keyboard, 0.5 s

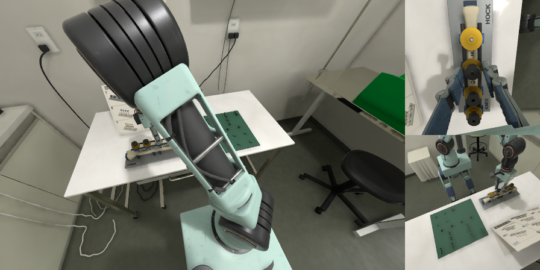R -226 523 424, 2 100 0, 46 -1 -89, 36. Base. Camera 1421, 0 76 64, 100 0 0

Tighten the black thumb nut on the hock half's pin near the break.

> k1 q56
